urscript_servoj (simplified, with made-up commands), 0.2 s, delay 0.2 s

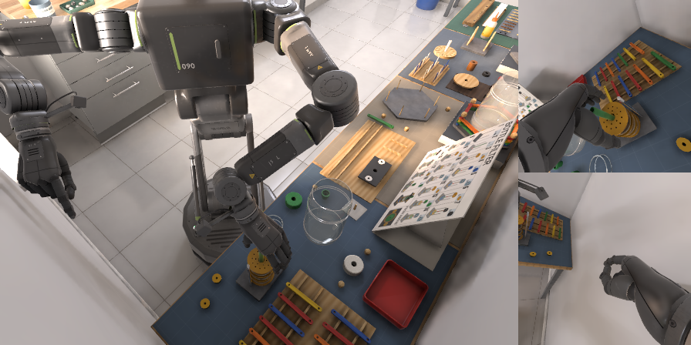R joints 124 80 -121 126 -114 51 -137, 439 -303 312, 17 4 -98, 96 21 17, 0, tips 32 78 95, 29 110 122, 6 40 64, -10 37 59, -22 37 54. L joints 88 18 -110 83 56 -85 118, 549 116 135, 0 0 -100, -71 -70 0, 86, tips 15 4 125, 21 -97 126, 4 -98 125, -13 -98 122, -28 -98 106. Torso joints 374. Base. Camera 865 92 893, -61 4 -79, 9 100 -2
right: servoj([2.1709, 1.3996, -2.1040, 2.2004, -1.9820, 0.8914, -2.3917])
right: rq_move(255)
right: set_thumb([0.032, 0.078, 0.095])
right: set_index([0.029, 0.110, 0.122])
right: set_middle([0.006, 0.040, 0.064])
right: set_ring([-0.010, 0.037, 0.059])
right: set_little([-0.022, 0.037, 0.054])
left: servoj([1.5330, 0.3105, -1.9117, 1.4522, 0.9699, -1.4896, 2.0628])
left: rq_move(26)
left: set_thumb([0.015, 0.004, 0.125])
left: set_index([0.021, -0.097, 0.126])
left: set_middle([0.004, -0.098, 0.125])
left: set_ring([-0.013, -0.098, 0.122])
left: set_little([-0.028, -0.098, 0.106])
set_torso([0.374])
set_base([0.000, 0.000, 0.0000])

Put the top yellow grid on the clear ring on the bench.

right: set_thumb([0.032, 0.078, 0.094])
right: set_index([0.029, 0.110, 0.121])
right: set_middle([0.005, 0.040, 0.065])
right: set_ring([-0.010, 0.038, 0.059])
right: set_little([-0.022, 0.038, 0.055])
left: servoj([1.5033, 0.3022, -1.9187, 1.4302, 0.9472, -1.4714, 2.0706])
left: rq_move(25)
